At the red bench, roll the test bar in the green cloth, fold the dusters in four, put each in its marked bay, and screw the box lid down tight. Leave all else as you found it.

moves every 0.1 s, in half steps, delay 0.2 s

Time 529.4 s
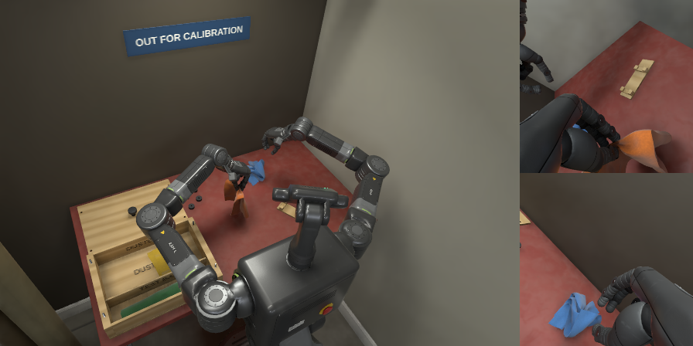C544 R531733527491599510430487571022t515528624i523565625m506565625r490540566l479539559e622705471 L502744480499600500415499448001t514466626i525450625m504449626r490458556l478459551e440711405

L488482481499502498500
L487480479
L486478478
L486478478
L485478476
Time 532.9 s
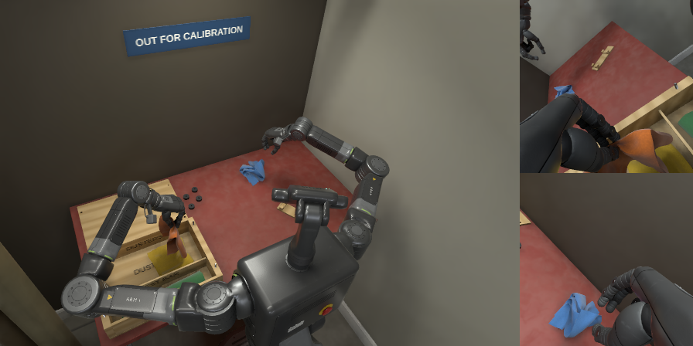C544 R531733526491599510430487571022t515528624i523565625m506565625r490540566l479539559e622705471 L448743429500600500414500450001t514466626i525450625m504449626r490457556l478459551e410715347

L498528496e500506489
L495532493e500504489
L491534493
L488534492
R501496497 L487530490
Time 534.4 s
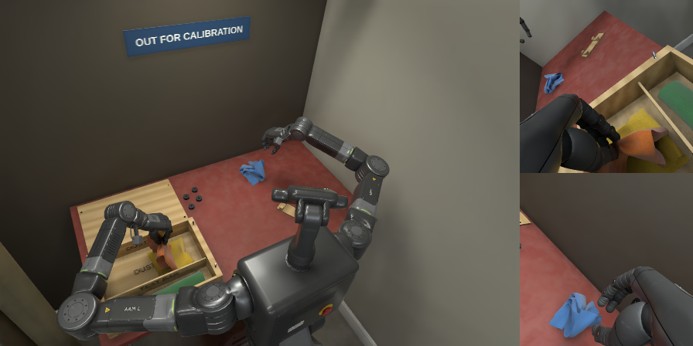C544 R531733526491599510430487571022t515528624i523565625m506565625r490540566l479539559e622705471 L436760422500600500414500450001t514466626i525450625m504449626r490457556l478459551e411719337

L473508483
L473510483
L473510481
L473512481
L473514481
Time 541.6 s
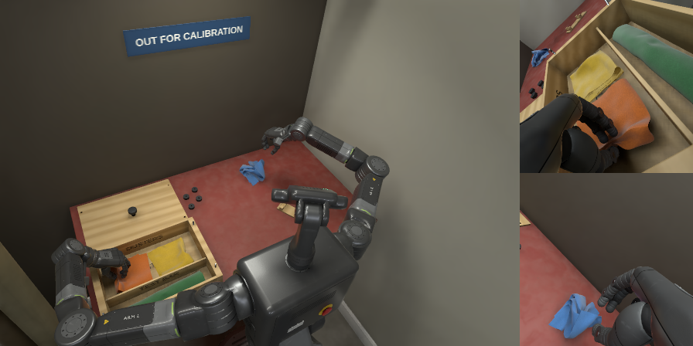C544 R531733526491599510430486571022t515528624i523565625m506565625r490540566l479539559e622706471 L399786401501600500413501450014t515468624i525438626m506439625r490459563l479461557e412723327

Li500501500r500500502
hold
Lr500501501
hold
Lr500501501
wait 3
R500506500499504498500t500501500i500499500m500499500 L502494499
R494516502499508498500 L502492499
R491522504499510498500 L501488497
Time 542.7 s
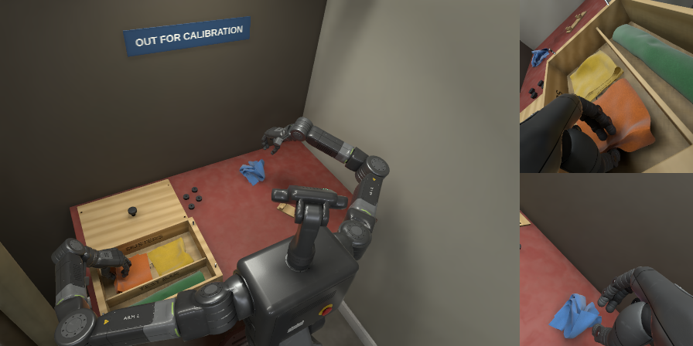C544 R531733526491599510431486571022t515528624i523565625m506565625r490540566l479539559e622706471 L399786401501600500413501450018t515470624i524437625m506436625r490460566l478461560e412723327

R492524506501512497500 L501488497
R492526506500514496500 L500486500
R489528505498514496500 L500484500
R489530505498516496500 L502482499
R487532505498516496500 L501480497
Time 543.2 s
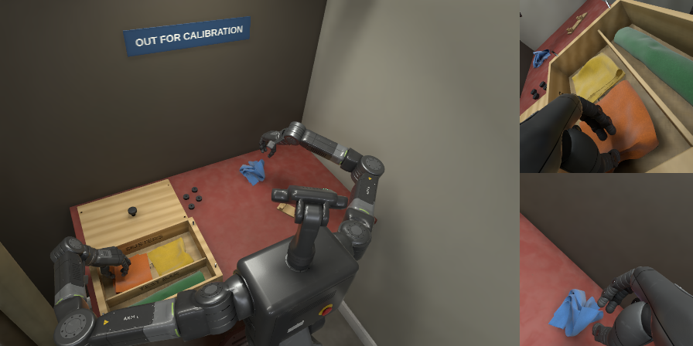C544 R528739528495599510438489578021t515529624i523565625m506564625r490540566l479539559e618707473 L398783401501600500413501450018t515470624i524437625m506436625r490460566l478461560e412722327

R488532507500518496500 L501476497
R488534507500518496500 L501472497
R490536506500518496500 L504468498
R488536507498518496500 L504464498
R488534507498520496500 L504460498
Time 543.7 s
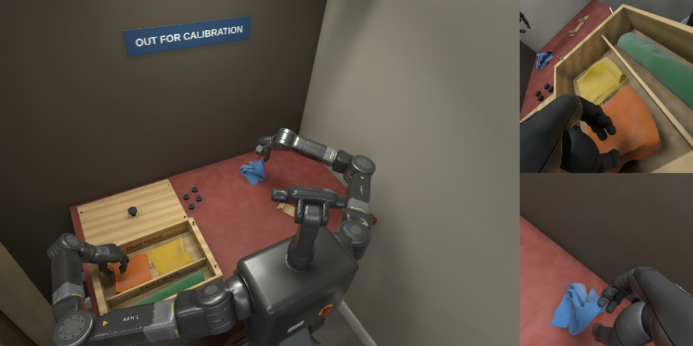C544 R525748530500600510450492586021t515529624i523565625m506564625r490540566l479539559e612709475 L398778401501600500413501450018t515470624i524437625m506436625r490460566l478461560e412721326

R490536506500520496500e466502508 L503460501
R490534506500520496500e464504507 L504460500e497484499
R490532508500520496500 L507458501
R492534506498518496500 L510458502
R494534507498516496500 L513460505500498500500
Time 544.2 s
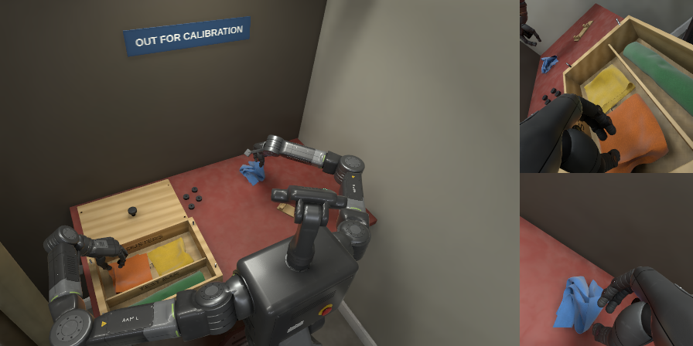C544 R522758532505600508466494594020t515529624i523565625m506564625r490540566l479539559e603711477 L399768401500600500413500450018t515470624i524437625m506436625r490460566l478461560e412718325

R494532507498514496500 L515464505500496500500
R494530507498514496500 L516466506500492500500
R495526504499514498500 L516468508500492500500
R497526503499512498500 L517470510500492500500
R500526504499512498500 L519474509500492500500
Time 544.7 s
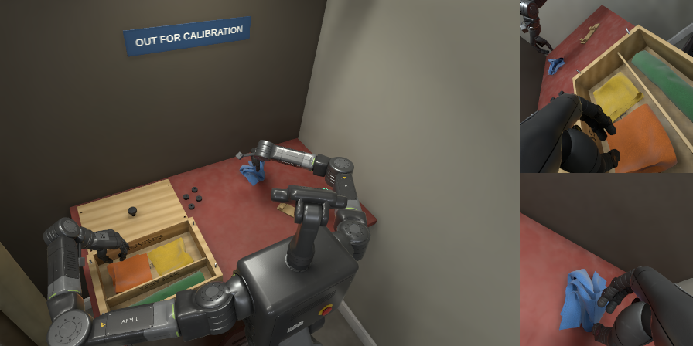C544 R519767534510599505480497598020t515529624i523565625m506564625r490540566l479539559e595715478 L401759403500600500415500447018t515470624i524437625m506436625r490460566l478461560e412716324

R498524505498512496500 L521476509501492502500
R498520505499512498500 L518478507501492502500
R497518503499510498500 L518480507500492500500
R501518502499510498500 L518482507500494500500
R501518502499508498500 L516484508500494500500
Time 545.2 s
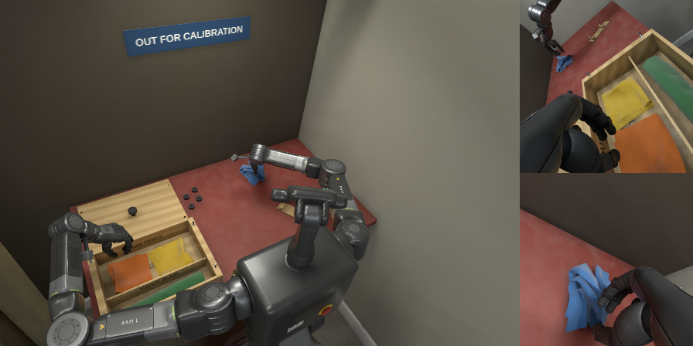C544 R518773535512599503490498599020t515529624i523565625m506564625r490540566l479539559e589718478 L405754405500600500419500441018t515470624i524437625m506436625r490460566l478461560e412714323

R501516502499508498500 L516484508500494500500
R501512502499508498500 L514486507
R501506502 L510490502500498500500
hold
hold
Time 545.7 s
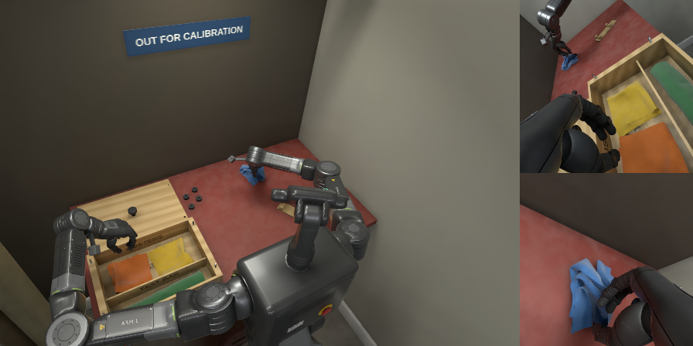C544 R518778536514599501497499600020t515529624i523565625m506564625r490540566l479539559e584720477 L409750407500600500422500437018t515470624i524437625m506436625r490460566l478461560e412714323

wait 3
R504498500
hold
R504498500
hold
hold
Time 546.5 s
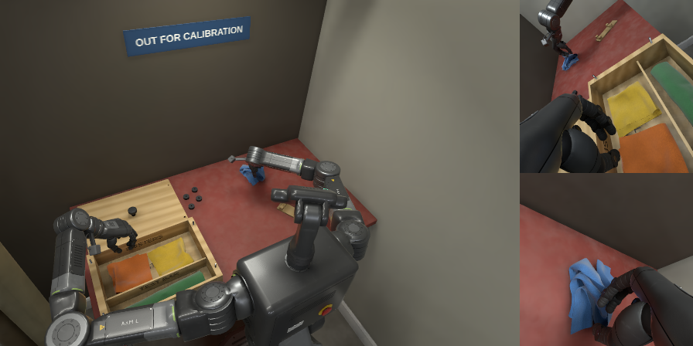C544 R518778536514599501498499600020t515529624i523565625m506564625r490540566l479539559e584721477 L409750407500600500422500437018t515470624i524437625m506436625r490460566l478461560e412714323

hold
R504504498
R502508499501500502500e500498500
R502514499503500503500
R503514501
R502518499503500501500
R501518502503500503500
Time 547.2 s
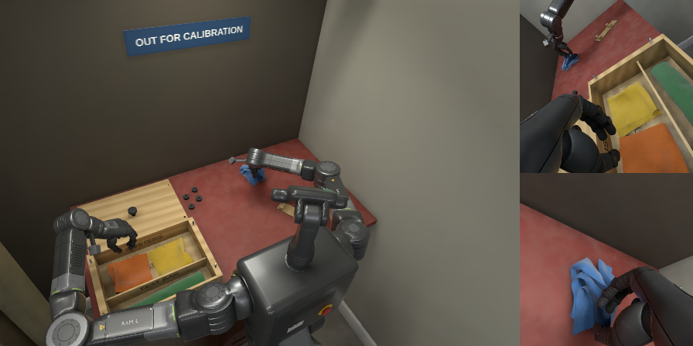C544 R518780536513599502498498600020t515529624i523565625m506564625r490540566l479539559e584721477 L409750407500600500422500437018t515470624i524437625m506436625r490460566l478461560e412713323

R501520502
R503520501503500503500
R502520499
R502520499503500501500
R502518499503500503500
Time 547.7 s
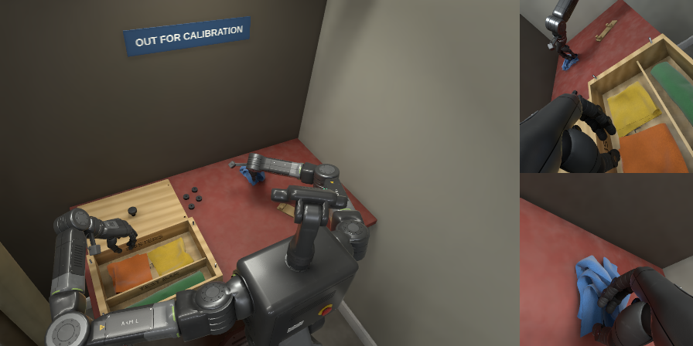C544 R518786537512599505497496600020t515529624i523565625m506564625r490540566l479539559e584724477 L409750407500600500422500437018t515470624i524437625m506436625r490460566l478461560e412713323

R503516501
R503514501503500501500
R502512499503500501500
R502506499
hold
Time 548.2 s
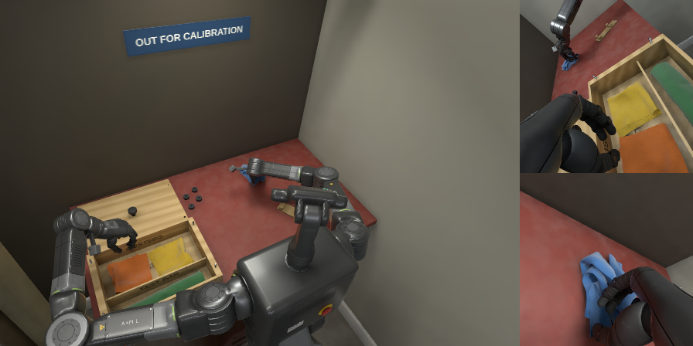C544 R518790537510599507498493600020t515529624i523565625m506564625r490540566l479539559e584727476 L409750407500600500422500437018t515470624i524437625m506436625r490460566l478461560e412713323

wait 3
R502500499
hold
R502502499
R504502498
R504502498
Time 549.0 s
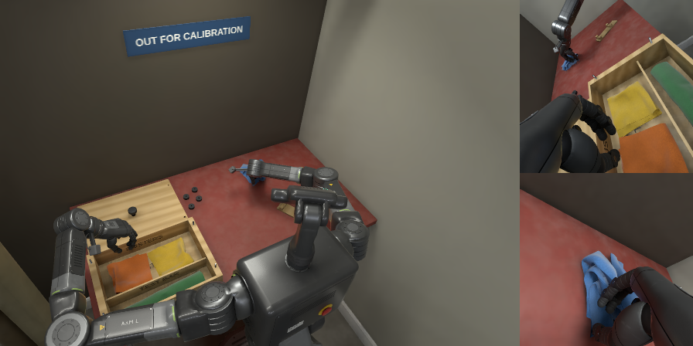C544 R517791537510599507497493600020t515529624i523565625m506564625r490540566l479539559e584727476 L409750407500600500422500437018t515470624i524437625m506436625r490460566l478461560e412713323

R504502498
hold
R503502501i501500501
hold
L503498501
hold
Rt500503500i500496500m500497500
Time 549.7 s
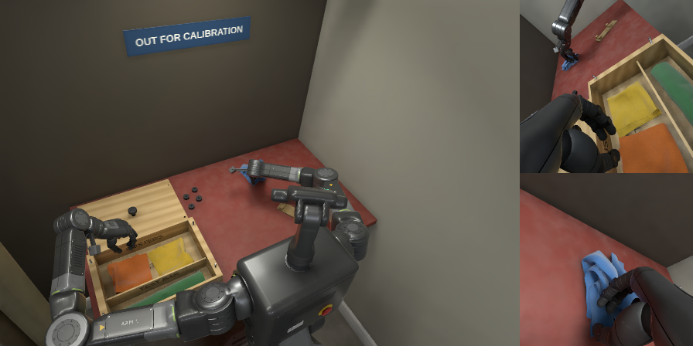C544 R518792537510599507498493600020t515529624i524564626m506564625r490540566l479539559e584728476 L409750407500600500422500437018t515470624i524437625m506436625r490460566l478461560e412713323

Rt500505500i500494500m500495500
R502504499i500494500m500495500
Rt500505500i500493499m500495500
Rt500505500i500493499m500495500
Rt500505500i499493500m500495500
Rt500505500m500495500
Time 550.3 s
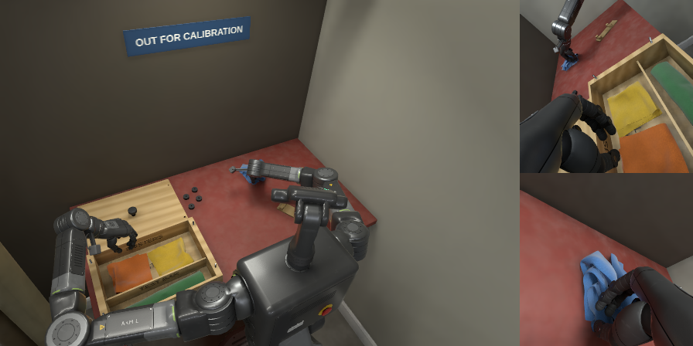C544 R517792538510599508498492600009t515534624i524558626m506559625r490540566l479539559e584728476 L409750407500600500422500437018t515470624i524437625m506436625r490460566l478461560e412714323

Rt500505500i499493499m500495500
Rt500505500i500493498m500494500
Rt500506499m500494499
R504506498t500507499m500495499
Rt500507499
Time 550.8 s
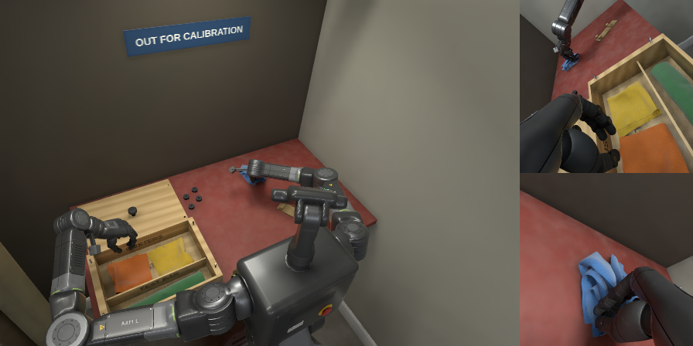C544 R517792538510599508498492600000t515539625i524550626m506552626r490540566l479539559e584728476 L409750407500600500422500437018t515470624i524437625m506436625r490460566l478461560e412714323

R504504498t501507498i499497499m500496498r500500499
Rt501513495i498495498m499493496r500500497l500500498
Rt502517493i497492497m499491495l501500497
Rr500500497
Rr500500497l501501497
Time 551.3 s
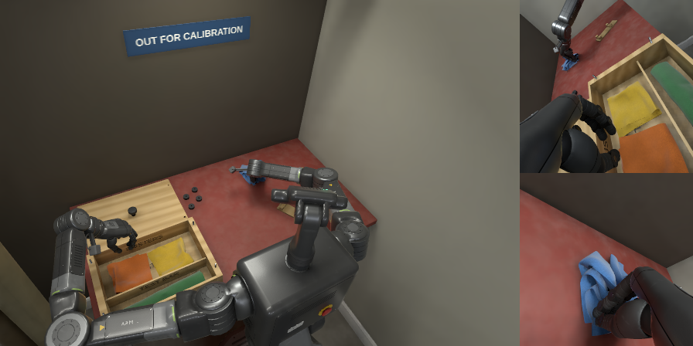C544 R517792537510599508497493600000t515543625i524547625m507548625r490540565l479539559e584728476 L409750407500600500422500437018t515470624i524437625m506436625r490460566l478461560e412714323

Rr500500497
R503504501r500500497l500500498
Rr500500497l500500498
R503504501l500500498
Rr500501497l500501498
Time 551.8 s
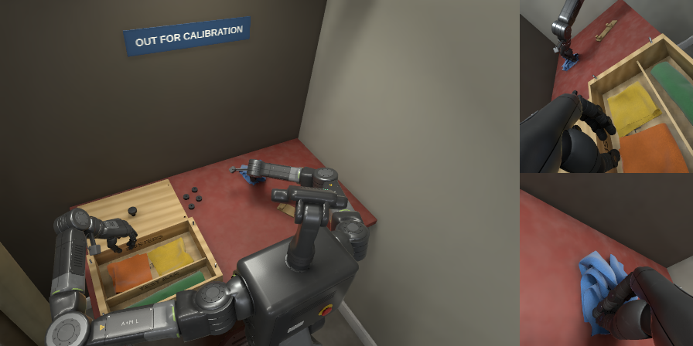C544 R518792538510599508497493600000t516543624i525547624m507547625r490540560l479540554e584728476 L409750407500600500422500437018t515470624i524437625m506436625r490460566l478461560e412714323

R503504501l500501498
hold
Rr499501499l500501499
hold
Rr499501499
Rr500502499
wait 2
R502498499
R504496498
R504490498
R504482498
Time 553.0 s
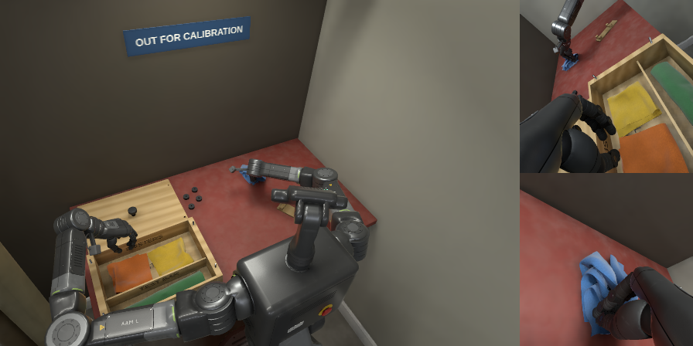C544 R517792538510599507497493600000t516543624i525547625m507547625r490543556l478542551e584728476 L409750407500600500422500437018t515470624i524437625m506436625r490460566l478461560e412714323

R503472497
R503466497
R503462497
R503460497
R504458494
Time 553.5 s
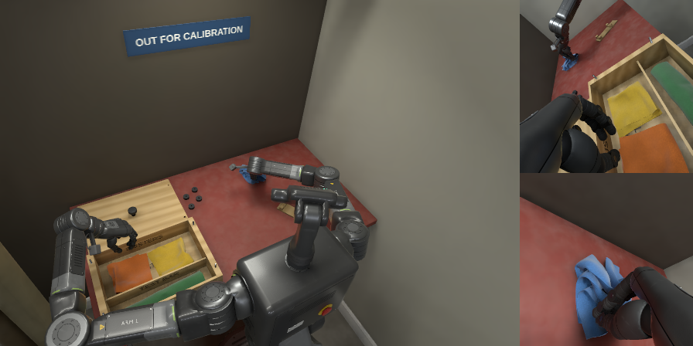C544 R518787538510599508497493600000t516543624i525547625m507547625r490543556l478542551e585726476 L409750407500600500422500437018t515470624i524437625m506436625r490460566l478461560e412714323

R504456494t499500500i499504501m499504501r500498503l501499503
R504458494r500498506l501498505
R503462497r500498507l501498506
R504476498t500501499r500499506l500499505
R502490499m500501500
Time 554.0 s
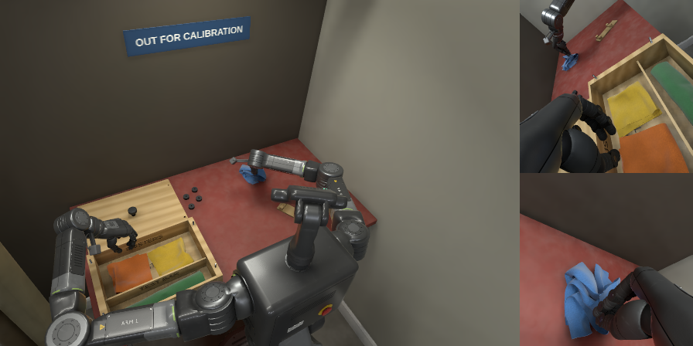C544 R518777536510599508497493600000t515543625i524549625m506549625r490542559l479540554e587721477 L409750407500600500422500437018t515470624i524437625m506436625r490460566l478461560e412714323

Rt500502499
Ri501501500
Rt500503499r500500499l500500499
Rt500502499i501502500
hold
Rt500501499m499502501
hold
Rt500502499m500501501
Rt500503499i502505501m500501500r500500499l501500499
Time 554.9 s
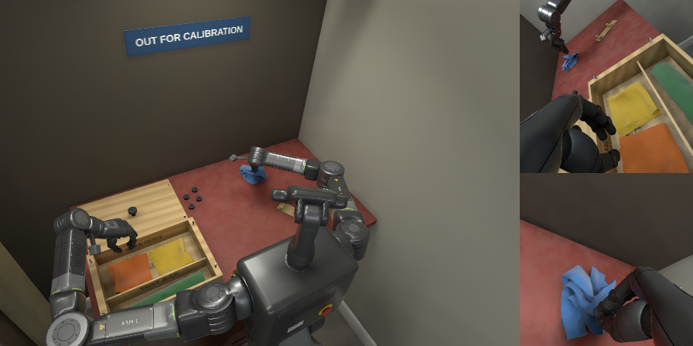C544 R518774536510599507497493600000t515543624i524548625m506549625r490541564l478539558e588720477 L409750407500600500422500437018t515470624i524437625m506436625r490460566l478461560e412714323

R503502497500504500500t500498500i502507502m500504501
R500506494501508497500t500487500i503516502m500515501r500500501l500500501e487496499
R499510492500510496500t500477500i502523501m500517501r500500502l500500502
R499510492500512496500t500479500i500521499m500519500
R498514490500514494500m501512500r500500502l500500502
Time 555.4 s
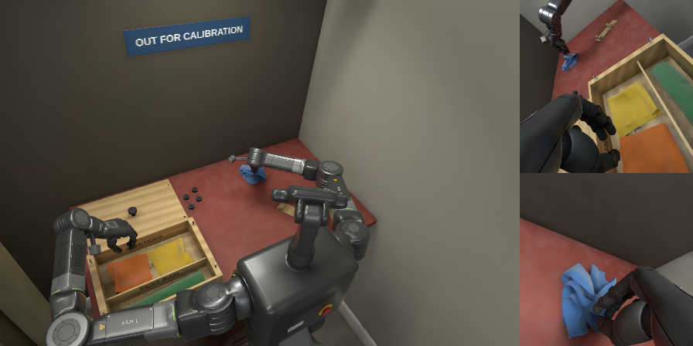C544 R518775535512599507501493600008t514536624i526557627m505560626r490540564l479539558e586720477 L409750407500600500422500437018t515470624i524437625m506436625r490460566l478461560e412713323

R498516490500514494500t500496500i498505499
R498518490500516494500m501501500
R498518490501516493500
R496520491501516493500m500499499
R500520494501516493500
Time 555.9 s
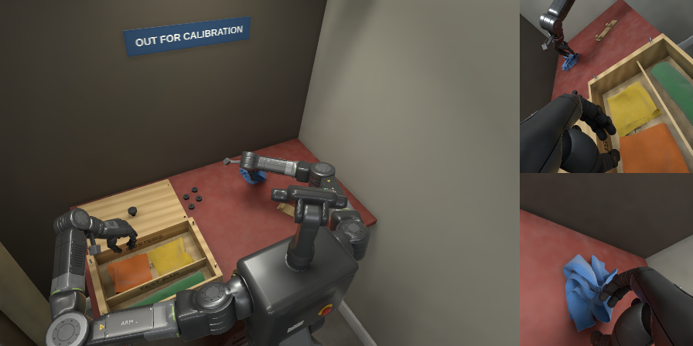C544 R517779533518598505513493599040t514519624i524574625m506574626r490540566l478539560e580722477 L409750407500600500422500437018t515470624i524437625m506436625r490460566l478461560e412713323

R500522496500510496500t501501501i500499500
R501522497
R502522499
R504520500
R503520501
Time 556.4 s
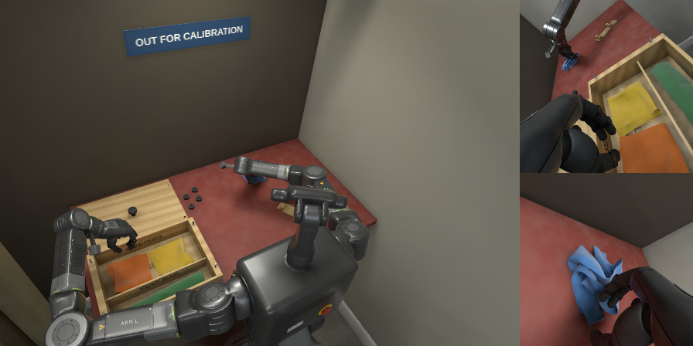C544 R516785532522597504522491597038t515520624i524573625m506573625r490540566l478539560e573725475 L409750407500600500422500437018t515470624i524437625m506436625r490460566l478461560e412713323

R503518503
R503516503
R503514503
R503508501
hold
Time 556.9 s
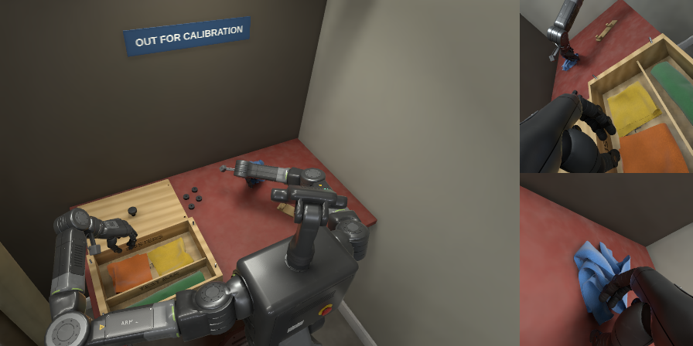C544 R516790533522597504522491597038t515520625i524573625m506573625r490540566l478539560e572728474 L409750407500600500422500437018t515470624i524437625m506436625r490460566l478461560e412713323

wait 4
R504500498
R504502498
hold
R504502500
hold
hold
Rt500505500i500495500m500496500
R505502502m500495500
R504502505t500506500i500494500
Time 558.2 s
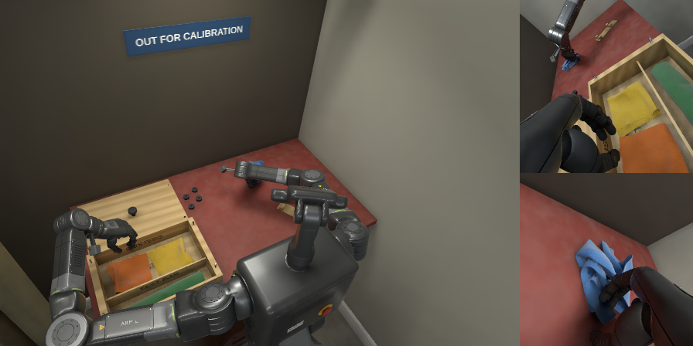C544 R516791533522597504521492597038t515520625i524573625m506573625r490540566l478539560e571729474 L409750407500600500422500437018t515470624i524437625m506436625r490460566l478461560e412713323

R504500505t501505500i499494500m500495500
R504500505t501505500i500494500m500495500
R505500507t501505500i500494500m500495500
R504500505t501505500i500494500m500495500
R504500505t500505500i500494500m500495500
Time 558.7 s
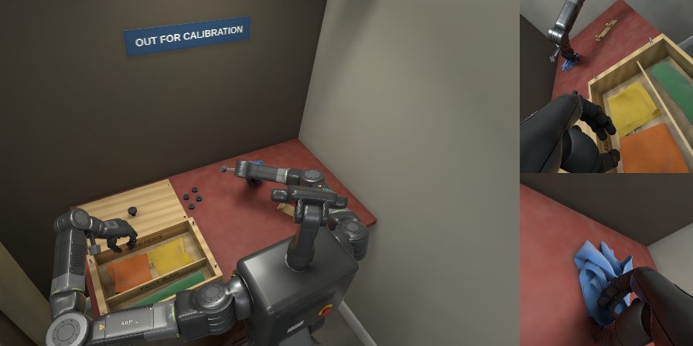C544 R517792534522597504521492597023t514527625i524565626m506566625r490540566l478539560e571729474 L409750407500600500422500437018t515470624i524437625m506436625r490460566l478461560e412713323

R504500505t500505500i500494500m500495500
R504502505t500505500i500494500m500495500
R502502504t500506500i500494500m500495500
R502502504t500506500i500493500m500495500
R503502503t500506500i500493499m500495500
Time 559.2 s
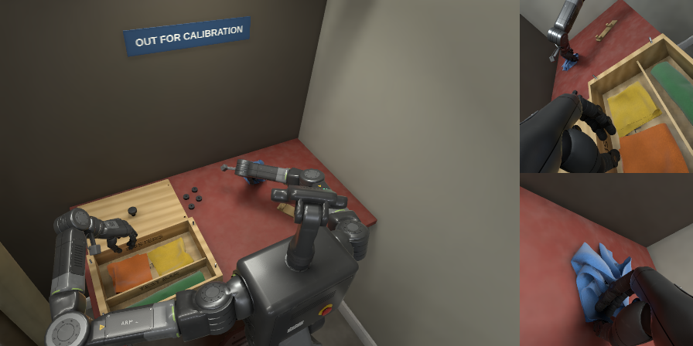C544 R517791536522597504522491597008t515534625i524556626m506558625r490540566l478539560e571728474 L409750407500600500422500437018t515470624i524437625m506436625r490460566l478461560e412713323

R503500501t500506500i500494499m500495500
Rt500508499m500495500
Rt500505499m500494499
Rt501509497i498496498m500497498l501500499
R502502499t502515495i497494498m500494496r500500498l501500498
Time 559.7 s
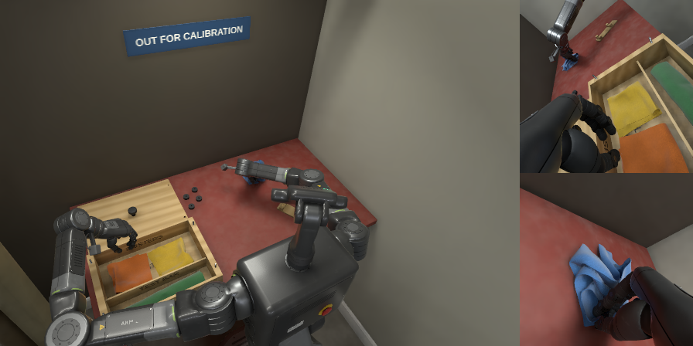C544 R518791537522597504522491597000t514538626i525549625m506552626r490540566l478539560e570728474 L409750407500600500422500437018t515470624i524437625m506436625r490460566l478461560e412713323

Rt502521493i497492497m499492495r500500497l501500497
R504500498i497492497r500500497
Rr500500497l501500497
Rr500500497
Rt503520493r500500497l500500498
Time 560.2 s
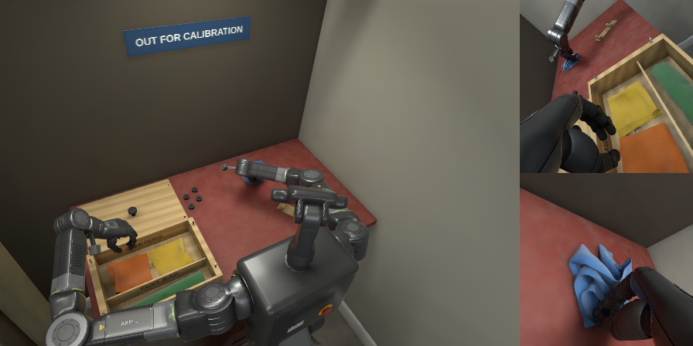C544 R517792537522597504521491597000t514539626i525548625m506552626r490540563l479539557e570729474 L409750407500600500422500437018t515470624i524437625m506436625r490460566l478461560e412713323

Rr500500497l500500498
Rl500500498
Rr500501497l500501498 L504496500t500503500i500496500m500497500
R504496498l500501498 L509494505499496498500t500506500i500494500m500494500
R504492498 L513492510498494496500
R502488499r499501499l500501499 L515490515498492496500
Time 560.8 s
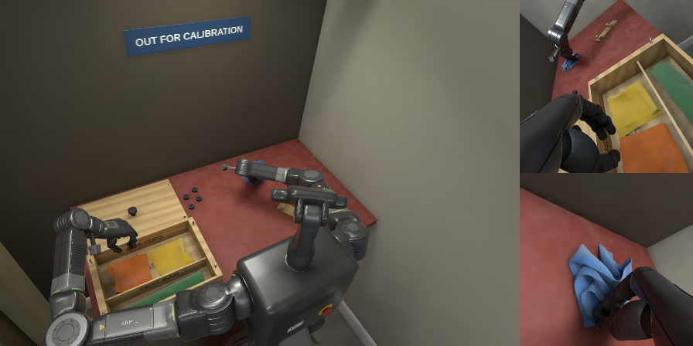C544 R517792536522597504521491597000t514539626i524548625m506552626r490541558l479540553e570729474 L409750407500600500423500437021t515471624i524435625m506435625r490460566l478461560e412713323

R503484501 L517490515498492496500
R502482499r499501499l500501499 L517490515498492496500
R504480498r500501499 L518490516498492494500
R502480499 L519490518496490495500
R503478501r500501499 L519488518496490495500
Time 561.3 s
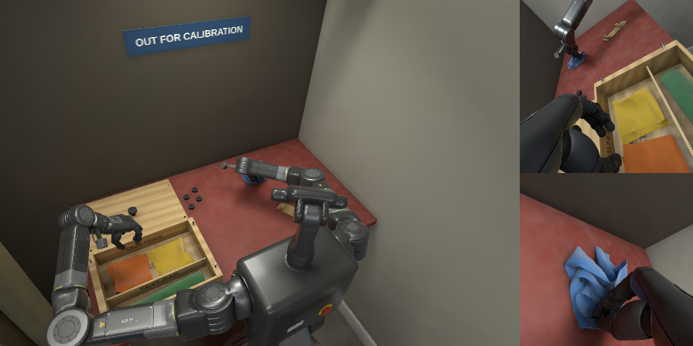C544 R517789536522597504521491597000t514539626i524548625m506552626r490542556l478541551e571727474 L413748411504600498427502431030t515476624i524431625m506430625r490460566l478461560e412714325

R502476499 L520488517498490494500
R504472498503496501500 L521488519497490493500
R504468498503492503500 L522488521495488493500
R504464498503490503500 L522488521495488493500
R504460498503490503500 L522488521498488494500
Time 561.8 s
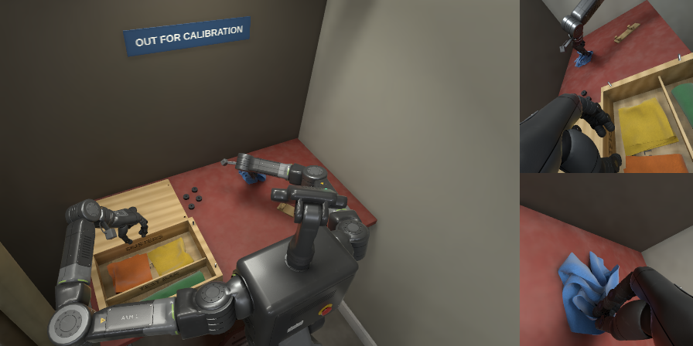C544 R517783536522598505520490598000t514539626i524548625m506552626r490543556l478542551e573725475 L417746416510599495434503425030t515476624i524431625m506430625r490460566l478461560e411714329

R504456498506488504500 L522488521498488494500
R504452498506488504500 L522488521497488493500
R503448497504488505500e529472507 L525488522495488493500
R503446497504488505500 L525486524495486493500
R504442498504486505500 L527486523494486492500
